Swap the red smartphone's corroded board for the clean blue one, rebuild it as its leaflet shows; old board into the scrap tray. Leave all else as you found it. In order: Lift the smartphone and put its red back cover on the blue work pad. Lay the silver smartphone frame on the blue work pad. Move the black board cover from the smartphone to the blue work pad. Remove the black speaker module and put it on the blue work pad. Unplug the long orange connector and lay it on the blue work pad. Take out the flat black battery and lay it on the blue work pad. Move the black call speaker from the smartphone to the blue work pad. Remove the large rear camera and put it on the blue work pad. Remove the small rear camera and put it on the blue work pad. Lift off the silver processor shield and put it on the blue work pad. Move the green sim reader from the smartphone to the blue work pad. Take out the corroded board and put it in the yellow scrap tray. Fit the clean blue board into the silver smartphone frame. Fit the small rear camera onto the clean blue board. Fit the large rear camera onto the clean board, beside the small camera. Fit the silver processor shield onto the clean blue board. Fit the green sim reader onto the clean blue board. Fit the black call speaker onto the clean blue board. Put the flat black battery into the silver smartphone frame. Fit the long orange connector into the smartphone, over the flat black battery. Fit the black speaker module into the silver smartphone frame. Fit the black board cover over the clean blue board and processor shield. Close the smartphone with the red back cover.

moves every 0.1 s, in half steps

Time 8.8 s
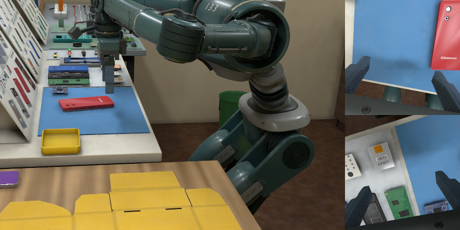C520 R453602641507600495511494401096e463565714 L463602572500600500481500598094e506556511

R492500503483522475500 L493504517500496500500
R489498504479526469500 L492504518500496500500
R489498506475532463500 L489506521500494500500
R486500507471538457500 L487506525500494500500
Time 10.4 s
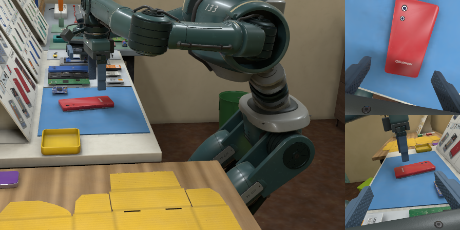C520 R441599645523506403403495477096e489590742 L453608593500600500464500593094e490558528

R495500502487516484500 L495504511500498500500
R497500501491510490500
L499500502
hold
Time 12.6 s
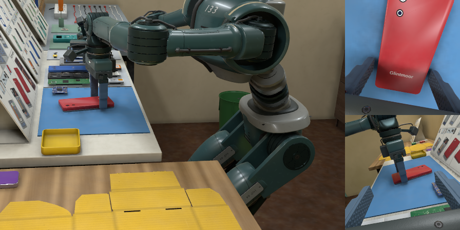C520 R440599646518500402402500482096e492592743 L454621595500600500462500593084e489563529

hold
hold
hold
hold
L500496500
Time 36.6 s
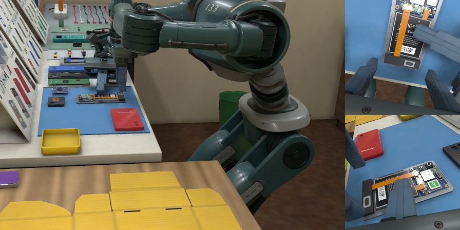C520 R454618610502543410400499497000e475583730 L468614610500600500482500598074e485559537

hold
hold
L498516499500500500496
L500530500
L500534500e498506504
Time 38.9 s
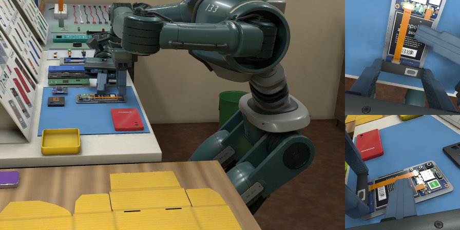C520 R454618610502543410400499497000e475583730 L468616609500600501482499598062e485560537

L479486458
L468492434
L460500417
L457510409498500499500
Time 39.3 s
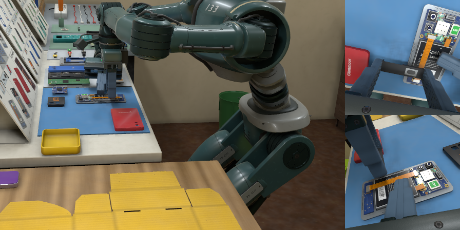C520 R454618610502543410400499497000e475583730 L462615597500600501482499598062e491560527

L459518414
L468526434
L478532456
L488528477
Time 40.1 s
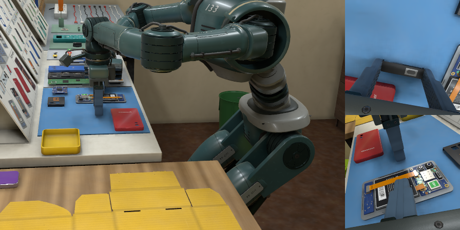C520 R454618610502543410400498497000e475583730 L455622581500600500482500598062e497564519

hold
L498504499500500500500
hold
L498504499500500500510
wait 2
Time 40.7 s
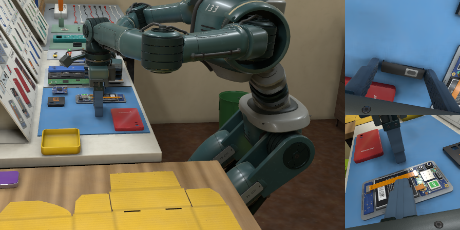C520 R454618610502543410400499497000e475583730 L455623581500600500482500598072e497565519

hold
L497500501
L497498501
L498494499
L498490499
L499486502
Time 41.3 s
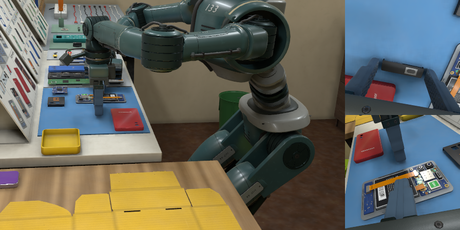C520 R454618610502543410400499497000e475583730 L455621581500600500482500598072e497564519

L504476511
L511468524500500500460
L524470550500500500460e480478526
L537478571501500498460e473478538
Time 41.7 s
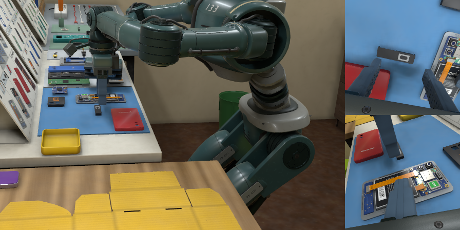C520 R454618610502543410400499497000e475583730 L457616585499600500482500598065e495561522

L542488579
L542496579
L534500567
L526502551
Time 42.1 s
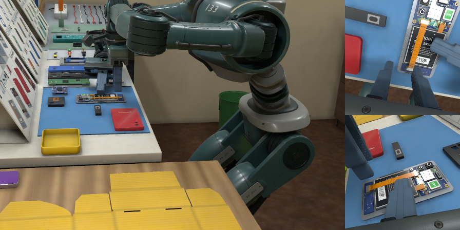C520 R454618610502543410400499497000e475583730 L466613602500600500482500598030e488558531

L512502527
hold
hold
L498502499
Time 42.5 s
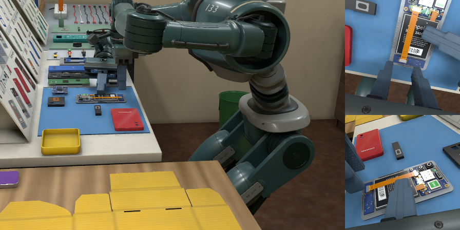C520 R454618610502543410400498497000e475583730 L469613606500600500482500598030e487558534

L498504499500500500490
L498518499
L497532501498502499500
L497538501
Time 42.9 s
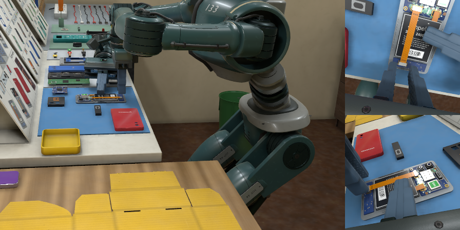C520 R454618610502543410400498497000e475583730 L469618607500600500482500598020e486560534

L498534499
L498524499
L498514499
hold
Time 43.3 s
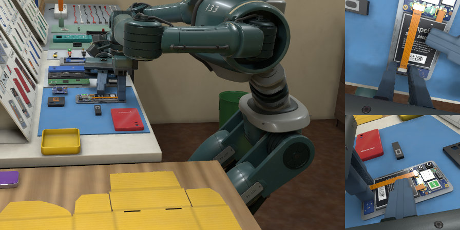C520 R454618610502543410400498497000e475583730 L469621607500600500482500598019e486563534

hold
L498502499
L498500499
L498498499
L498498499500500500489
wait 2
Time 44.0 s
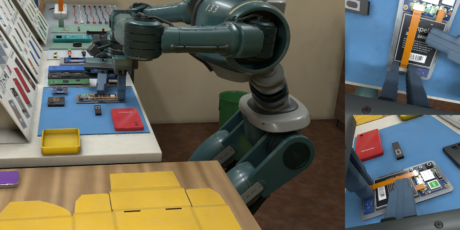C520 R454618610502543410400499497000e475583730 L469621607500600499482500598012e486562534

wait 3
L498498499
L498496499
L498494499
L498494499
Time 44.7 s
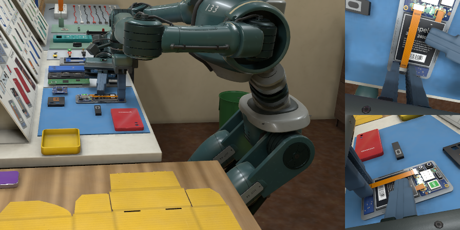C520 R454618610502543410400498497000e475583730 L469620606500600499482500598012e486562534

L497490501
L497486501
L501482498
L513482484
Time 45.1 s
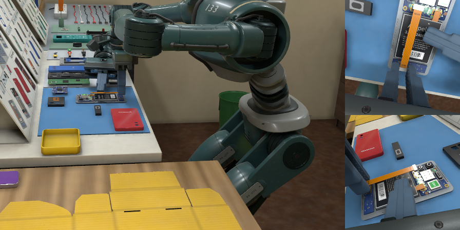C520 R454618610502543410400499497000e475583730 L469618607500600500482500598012e486560534

L528484466
L542496448
L550512439
L544528449
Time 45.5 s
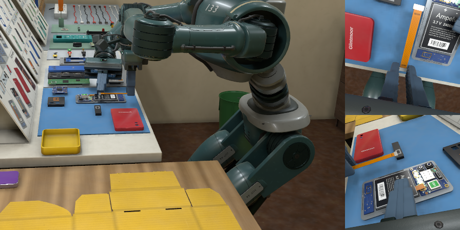C520 R454618610502543410400499497000e475583730 L476615599499600500483500598012e493560524

L528536466
L511530485
L502520494
L498512499
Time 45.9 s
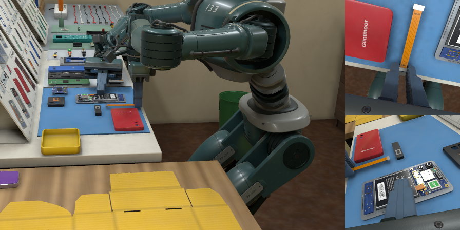C520 R454618610502543410400499497000e475583730 L481622593500600500482500598012e496563520

L497510501e499496502
hold
hold
hold
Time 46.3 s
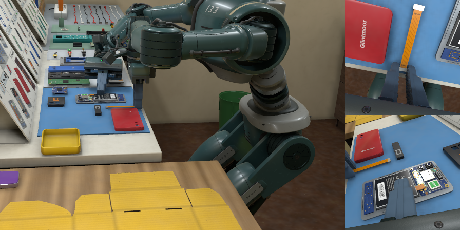C520 R454618610502543410400498497000e475584730 L481623593500600499482500598012e496563520

R503518503 L498502499501500498510
R503508503 L498502499501500498509
R501498503 L498500499
R498488504 L500494500
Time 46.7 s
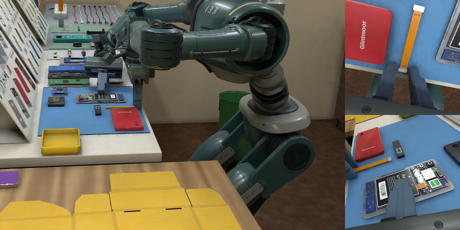C520 R454617610503545411400500497000e474582730 L481623592501600500482500598021e496563520

R496474514 L500488500
R494466530 L497484501
R489470554 L489476506
R486482572e547492549 L478468516500500500540
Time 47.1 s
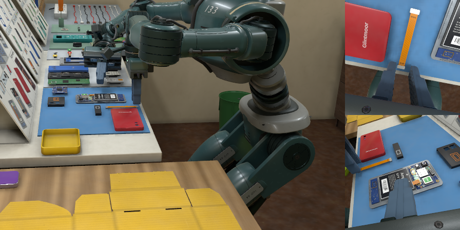C520 R452611618503546411400500497000e478580735 L480618593501600500482500598022e496561520

R486492572e546494544 L454470530500500500540
R491498557e536492533 L433478543500500500540
R495502531e519498517 L425490548
L424496550
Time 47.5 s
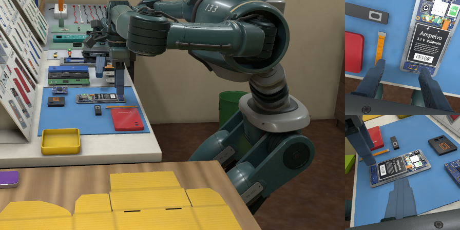C520 R451610628503545411400500497000e486578743 L468614601501600500482500598053e489558530

R500500500 L436500542
L452502531
L474502515
hold
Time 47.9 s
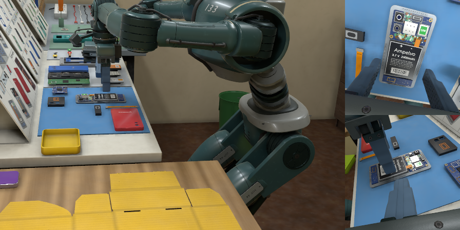C520 R451610628503545411400500497000e486578743 L457614608501600500482500598066e484559538

hold
hold
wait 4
L502500501
hold
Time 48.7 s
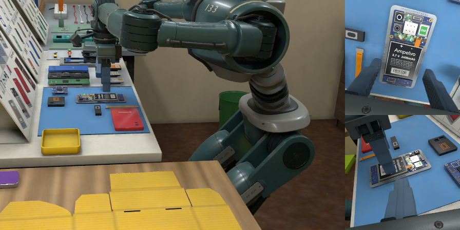C520 R451610628503545411400500497000e486578743 L457614608500600500482500598066e485559538

hold
hold
L500516500500500500495
L500530500
L500534500
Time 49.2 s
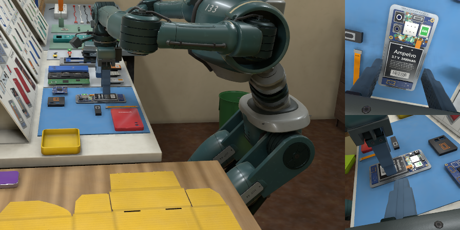C520 R451610628503545411400500497000e486578743 L457616608500600500482500598061e484560538

L500526500
L500518500
L500512500
L500506500
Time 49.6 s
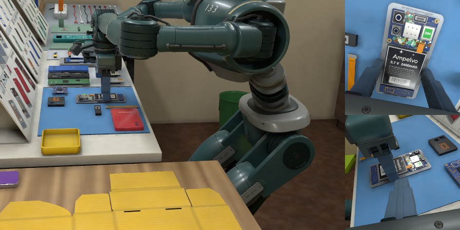C520 R451610628503545411400500497000e486578743 L457621608500600500482500598061e484563538

hold
hold
L500500500500500500489
hold
hold
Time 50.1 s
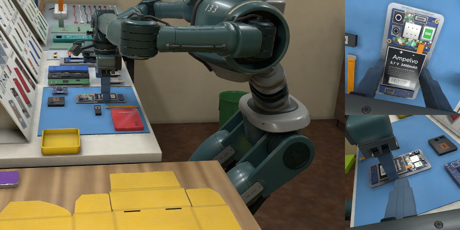C520 R451610628503545411400500497000e486578743 L457622608500600500482500598054e484563538

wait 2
L500498500500500500496
L500492500
L500486500
R504506480500504500500 L500482491
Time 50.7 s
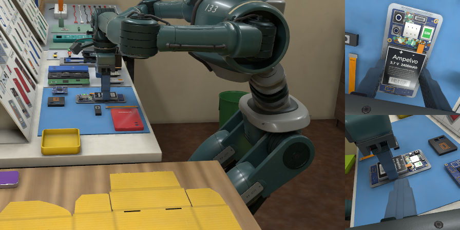C520 R451610628503545411400500497000e486578743 L457620607500600500482500598053e484562538

R512514446503512499500 L497478472
R518518427503516499500 L494480458
R517518435502514501500e455476459 L495486452
R513520449500512500500e459474458 L495492452
